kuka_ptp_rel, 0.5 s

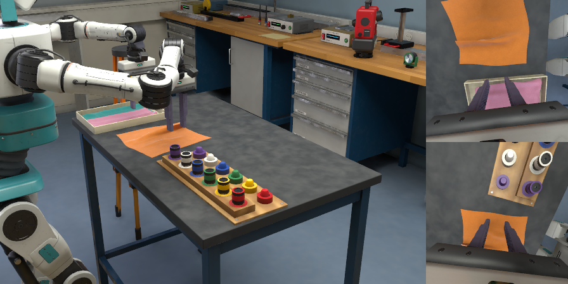R joints 76 42 -72 96 -99 100 -40, 487 -214 52, 0 1 -100, -100 -3 0, 42. L joints 90 17 -89 82 -89 91 -26, 492 45 59, -1 0 -100, -100 2 1, 44. Torso joints 357. Base. Camera -325 -1513 628, 55 74 -39, 80 -60 -2

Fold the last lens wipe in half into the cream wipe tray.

R: PTP_REL {A1 1.05, A2 -5.57, A3 -0.95, A4 -4.37, A5 -0.59, A6 0.30, A7 -2.24}
L: PTP_REL {A1 -0.02, A2 0.61, A3 -0.01, A4 0.45, A5 -0.01, A6 0.01, A7 0.33}
SET_base({forward 0.0, left 0.0, turn_left -2.97})
